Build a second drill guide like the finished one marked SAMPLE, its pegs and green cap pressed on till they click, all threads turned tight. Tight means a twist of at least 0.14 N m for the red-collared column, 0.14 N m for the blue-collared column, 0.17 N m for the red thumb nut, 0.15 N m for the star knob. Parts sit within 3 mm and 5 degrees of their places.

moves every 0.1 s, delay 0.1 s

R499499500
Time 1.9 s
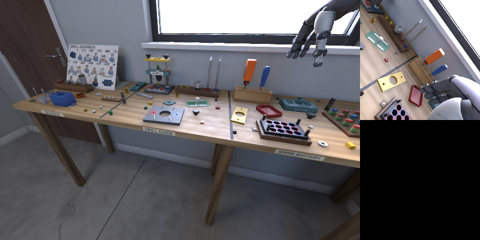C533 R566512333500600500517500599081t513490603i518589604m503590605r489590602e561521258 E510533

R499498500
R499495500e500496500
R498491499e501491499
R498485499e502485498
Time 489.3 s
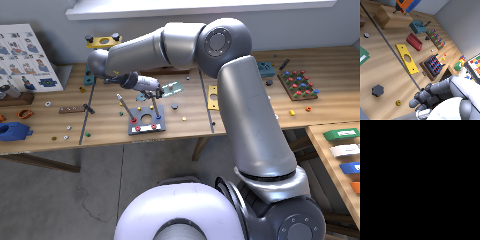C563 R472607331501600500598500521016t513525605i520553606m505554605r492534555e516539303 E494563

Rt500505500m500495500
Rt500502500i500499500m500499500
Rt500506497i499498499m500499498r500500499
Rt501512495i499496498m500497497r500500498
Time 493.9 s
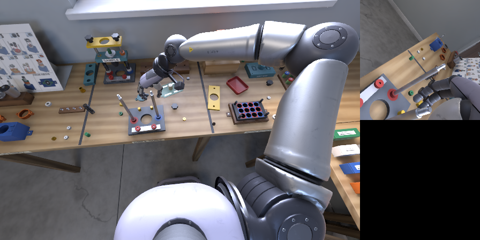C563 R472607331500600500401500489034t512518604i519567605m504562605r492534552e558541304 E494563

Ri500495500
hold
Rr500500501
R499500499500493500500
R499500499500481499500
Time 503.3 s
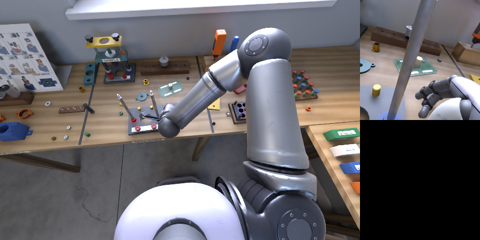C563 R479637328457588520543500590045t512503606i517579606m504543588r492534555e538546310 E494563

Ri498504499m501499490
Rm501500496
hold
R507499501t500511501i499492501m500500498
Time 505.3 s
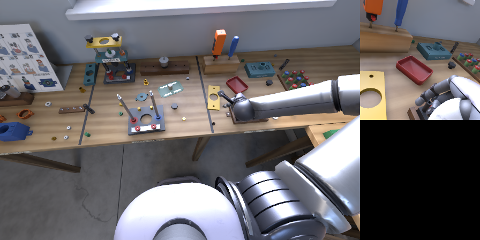C563 R556633341471590534576500565025t513513604i513565605m505537563r492534555e589538279 E494563

R576497483499514498500e498476475
R576497480499514498500e485469488
R577496478499514498500e477467498
R577496478498513499500e479474502
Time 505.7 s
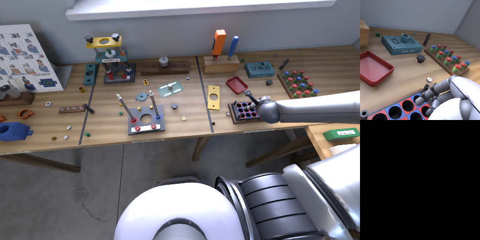C563 R580632337477590537585500552025t513513604i513565605m505537563r492534555e590532270 E494563

R577498478498512499500e484484505
R572501480498510499500e494495504
R563506484499508499500e505506501
R547512491499506499500e511514501
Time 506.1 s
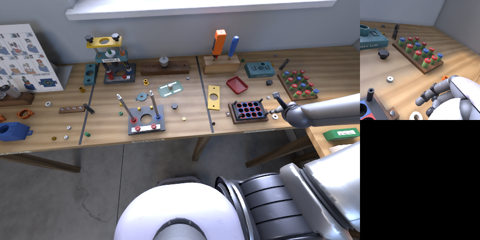C563 R605631330483591538591500541025t513513604i513565605m505537563r492534555e585526270 E494563

R529519498
R514520502
R505514503
hold
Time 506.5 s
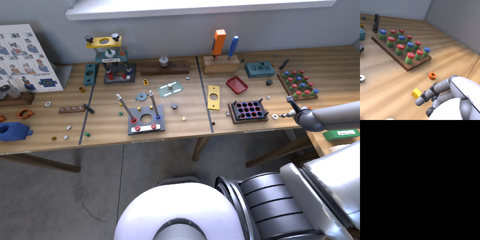C563 R617636328485591538593500536025t513513604i513565605m505537563r492534555e589531271 E494563

hold
R499500500500501500500
hold
hold
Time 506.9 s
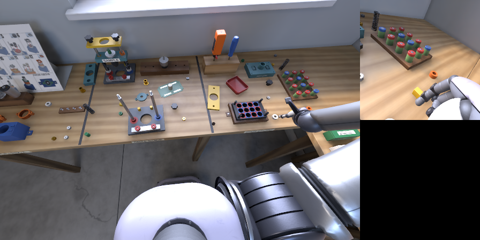C563 R618638329486591538593500536025t513513604i513565605m505537563r492534555e590533272 E494563

hold
R496507502
R494515505
R492524507
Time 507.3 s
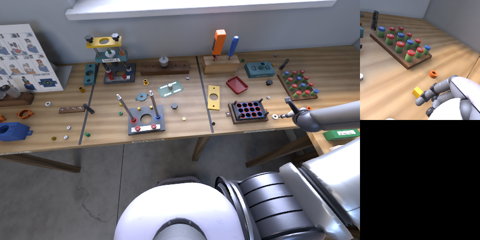C563 R618639329486591538594500535025t513513604i513565605m505537563r492534555e590533272 E494563

R491527509
R492525509
R494520507
R496512505
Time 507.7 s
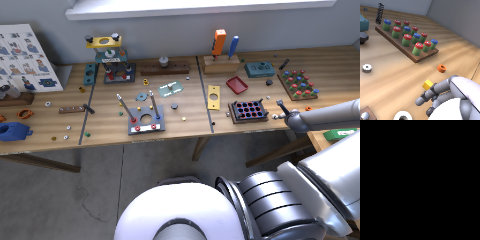C563 R615647331486591538594500535025t513513604i513565605m505537563r492534555e591540276 E494563

R498506502
hold
R499500500
hold
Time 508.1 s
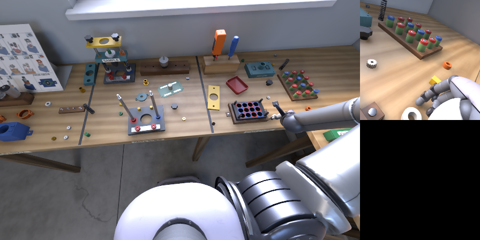C563 R615650333486591538594500535025t513513604i513565605m505537563r492534555e592543277 E494563

hold
hold
hold
R498499500
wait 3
Rt500504500i500496500
Rt500505500i500495500
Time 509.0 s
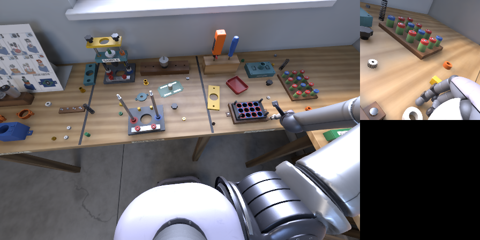C563 R614650333486591538594500535025t513513604i513565605m505537563r492534555e592543278 E494563

Rt500505500
Rt500504500i500496500
Rt500504500i500496500
Rt500504500i500496500
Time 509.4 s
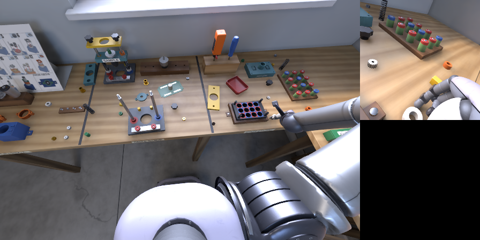C563 R614650333486591538594500535018t513518604i513561605m505537563r492534555e592543278 E494563

Rt500504500i500495500
Rt500504500i500496500
Rt500504500i500495500
Rt500503499i500497499m500500499
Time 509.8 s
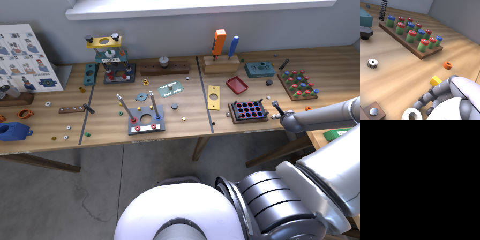C563 R614650333486591538594500535012t513521605i513556606m505537563r492534555e592543278 E494563

Rt500505498i501495498m500500497r500500498
Re507504491
Rt500507499i501493499m500500497r500500497e512507484
Rm500500497e516509477
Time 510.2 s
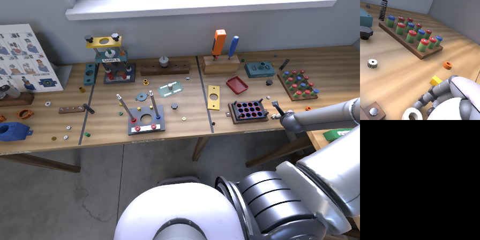C563 R614650333486591538594500535012t513522604i513555605m505537560r492534553e593543277 E494563

R499495499e514506477
R499483500m500500497r500500498
R496468500t501505499i500495499r500501498
R490451502500499500500m500500499e476455500
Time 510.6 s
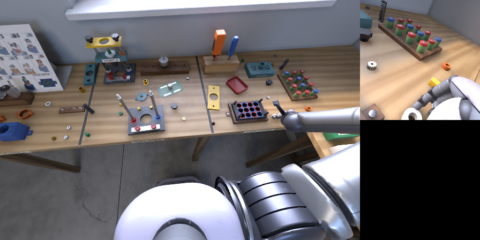C563 R614649333486591538594500535011t513522605i513555606m505537557r492534552e596545271 E494563

R481441503e463444503
R470438505500499500500e454441505
R457442507500498500500m500500501
R444450510
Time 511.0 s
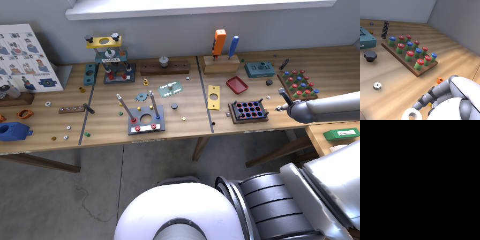C563 R608630334485591538593500536011t513522605i513555606m505537556r492535550e587529271 E494563

R434459512500497500500
R427469513500496500500
R424476514500495500500
R422481514500494500500
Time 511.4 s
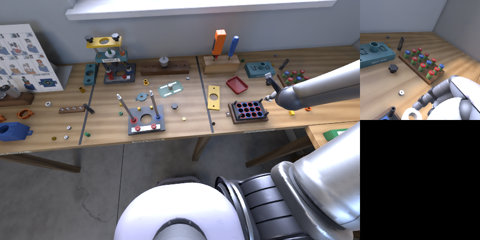C563 R588617338484591538592500539011t513522605i513555606m505537557r492535550e569515274 E494563

R422482514499493500500
R421483513499492500500
R421483512500491500500
R421484510500490500500e437492494
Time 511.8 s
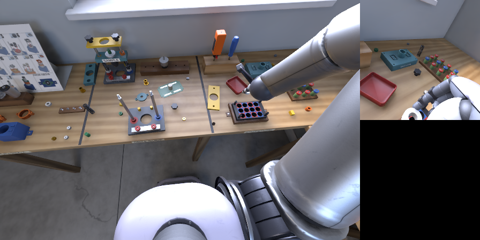C563 R563611343482591536589500546011t513522605i513555606m505537557r492535550e549509277 E494563

R422483508500489500500t501506499i501494498e441494488
R423483505500488500500t501507499i501493498m500500499e443496482
R423483503500486500500e451497479
R423483500500485500500e468496478
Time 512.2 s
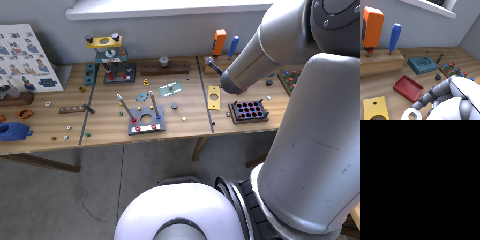C563 R539606345478591534583499556011t513522605i513555605m505537557r492535550e529506274 E494563

R423483497500484501500e489495482
R424483494500483501500e509494489
R426483491499482501500e518494495
R427482488499482500500e525496503
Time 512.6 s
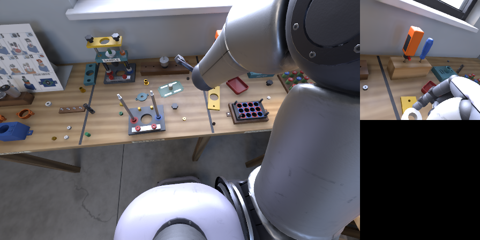C563 R515601345472591530572499570011t513522605i513555605m505537556r492535550e522505269 E494563

R427482486500481500500e529500511
R428483484500480500500e530505518
R429483483500480501500e527509525
R429482482500480501500e519512527
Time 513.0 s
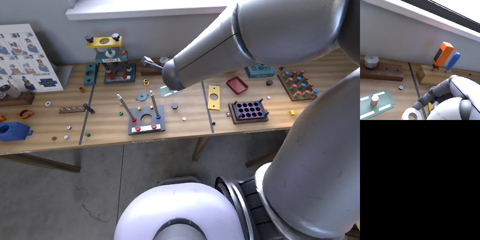C563 R491596340467592523556499583011t513522605i513555605m505537556r492535550e530505271 E494563

R429482482500480501500e504510521
R428483481500480501500
R428485481500481500500
R428487480500482500500
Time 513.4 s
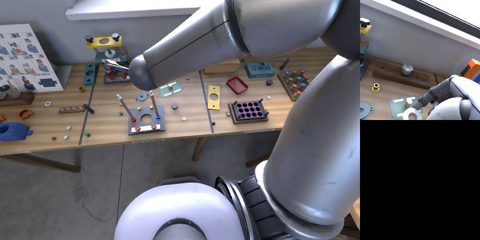C563 R469590334462591515536500593011t513522605i513555605m505537556r492535550e533508277 E494563

R432492481500484500500
R442499484500487501500
R456506488500490501500
R472516492
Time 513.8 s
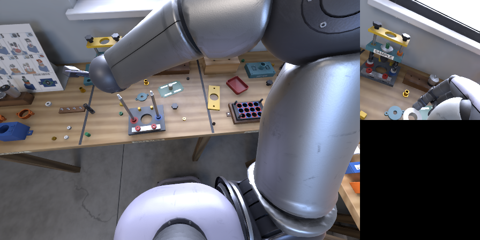C563 R448588329461592509520500598011t513522605i513555605m505537556r492535550e524511280 E494563

R485521495500496501500t500505499i500495499
R494517498
hold
Rm500500501
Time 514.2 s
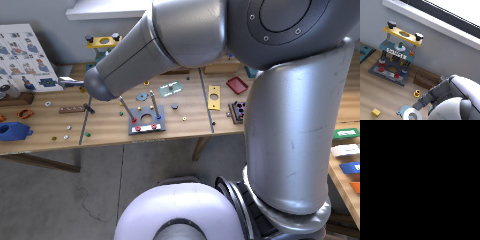C563 R443594327460591507516500599011t513522605i512555606m505537556r492535550e518513282 E494563

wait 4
R500500500
hold
hold
R501502500
R502505501499500501500
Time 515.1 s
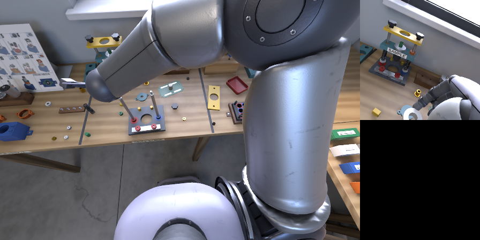C563 R443594327460591507516500599011t513522605i512555606m506537557r492535550e517514282 E494563

R502508501
R502511501
R501515500500500500500e491503500
R500520500e488506502
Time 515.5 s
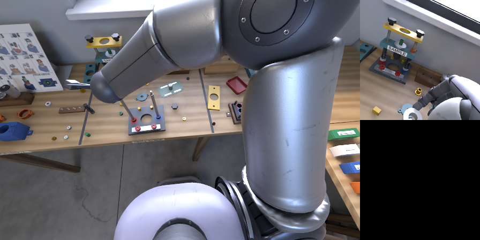C563 R444597328459591506516501599011t513522605i512555606m506537557r492535550e517514283 E494563

R500528499e490513511
R500536499e490519518
R500546500e490528527
R500555500e492540536
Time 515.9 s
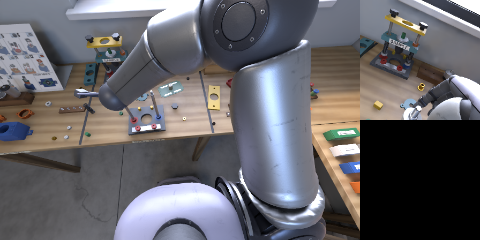C563 R444606328459591506516500599011t513522605i512555605m506537557r492535550e514517286 E494563

R500560500e494548540
R500562500e497556541
R500562500e496556535
R501560500e499558531
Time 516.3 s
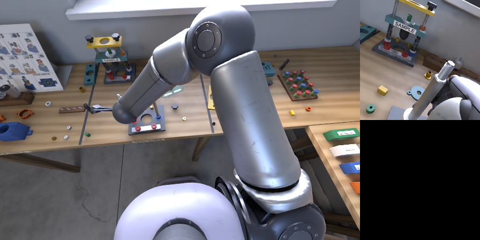C563 R444625328459591506516501599011t513522605i513555605m506537557r492535550e512531297 E494563

R501551499e497550522
R501540499
R500525499
hold
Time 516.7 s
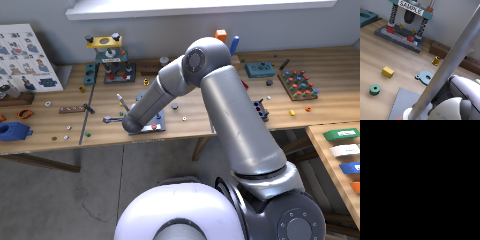C563 R444641327459591506516501599012t513521605i513554605m506537557r492535550e511547305 E494563

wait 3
Rt500503499i501498499
R500500500t500499500i500499500
Rt500498500i500502500
Rt500497500i500503500
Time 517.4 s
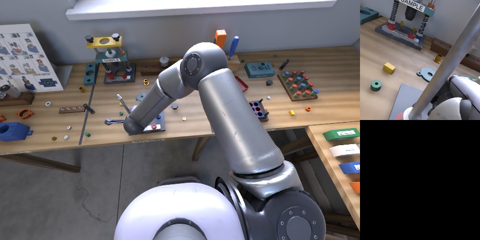C563 R444643327459591506516500599013t513521605i513555605m506537557r492535550e510550306 E494563

Rt500496500i500504500
Rt500493500i500508500m500500501r500500501
Ri500508500m500500502r500499503
Rm500500504r500499504
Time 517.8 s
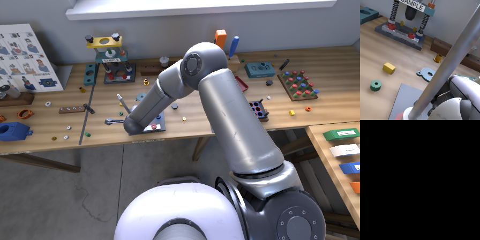C563 R444643327459591506516500599021t513515605i513561605m505537558r492535551e510550306 E494563

Rm500500504r500499504
hold
hold
hold
R505496496
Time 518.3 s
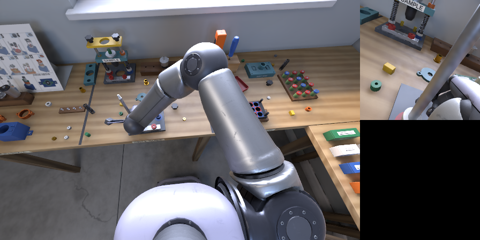C563 R444643327459591506516500599026t513513605i513565605m505537562r492533555e510550306 E494563

R513489489
R525479479
R537469470
R544460464
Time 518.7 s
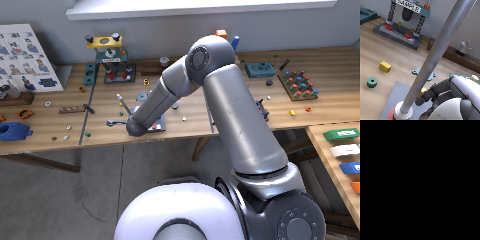C563 R449639324459591506516500599026t513513605i513565605m505537562r492533555e513547306 E494563

R548453461
R544450463
R536450469
R523453479
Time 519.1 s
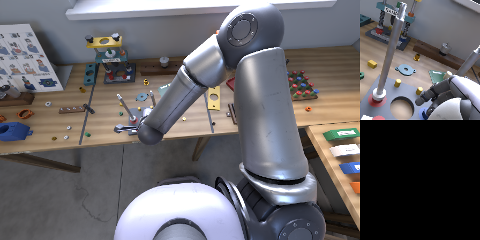C563 R463625313459591506516500599026t513513605i513565605m505537562r492533555e524533303 E494563

R509458491
R492463505
R475466519
R463468529e494495494
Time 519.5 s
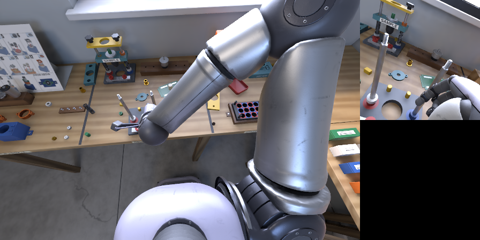C563 R465612310459591506516500599026t513513605i513565605m505537562r492533555e533522296 E494563

R457469534e487500498
R462475529e487503500
R475484519
hold
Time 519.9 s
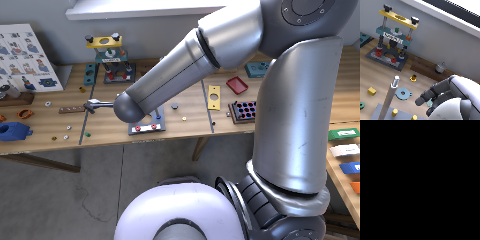C563 R453603320459591506516501599026t513513605i513565605m505537562r492533555e530521294 E494563

hold
hold
hold
B500499501
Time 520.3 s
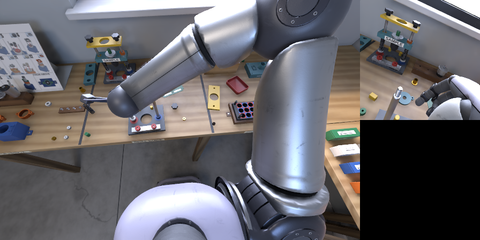C563 R451601321459591506516501599026t513513605i513565605m505537562r492533555e529521295 E494563

B501493507
B502482520
R502499500 B504469535
B505457548
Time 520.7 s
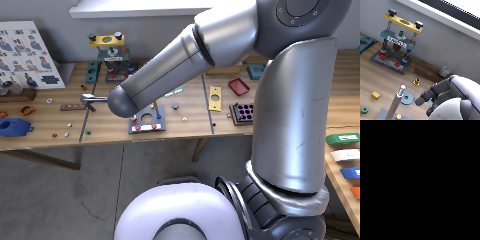C563 R452602321460591506516500599026t513513605i513565605m505537562r492533555e530521294 E494563

B507448558
B508441566
B509437570
B510437571
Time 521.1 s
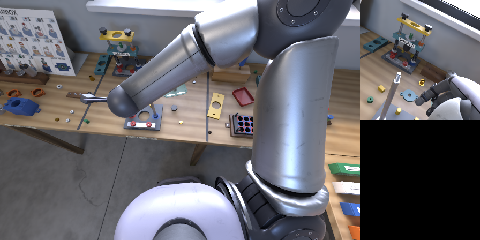C563 R451601321459591506516500599026t513513605i513565605m505537562r492533555e528521294 E494563

B510439569
B509444564
B507451556
B505461545
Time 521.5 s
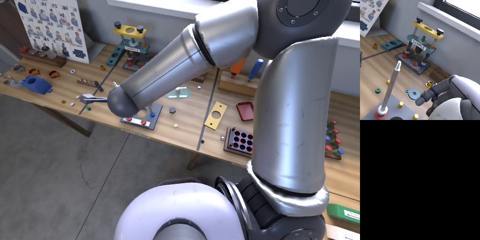C563 R451601321459591506516500599026t513513605i513565605m505537562r492533555e527521293 E494563

B503472531
B501485517
hold
hold
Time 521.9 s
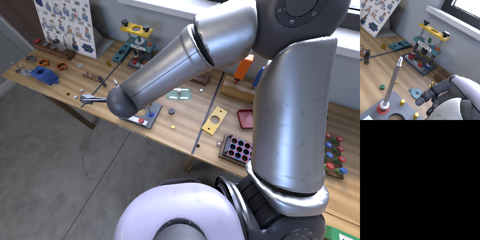C563 R451601321459591506516501599026t513513605i513565605m505537562r492533555e528521294 E494563

hold
hold
hold
hold
